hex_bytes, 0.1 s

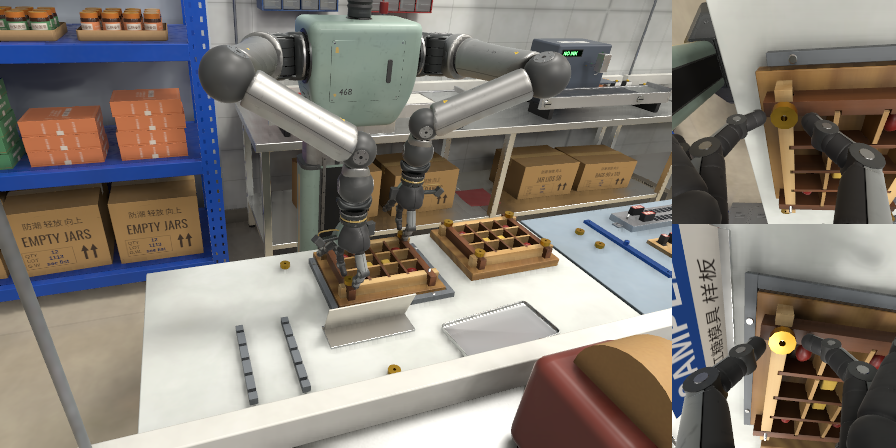R 60 635 853, 1 100 -1, -52 1 86, 33, tips 0 -27 145, 23 103 129, 0 25 147, -23 102 129. L 211 634 1070, -4 100 4, 18 4 -98, 33, tips 0 26 145, 23 -102 129, 0 -25 147, -23 -100 131. Base. Camera 713, 2 50 86, 100 -4 0

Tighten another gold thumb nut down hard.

8007FB8007FC7F95DCBBB8008008008008008008008008008008008008037FB8077F37F9538BB6800800800800800800800800800800800800800800800
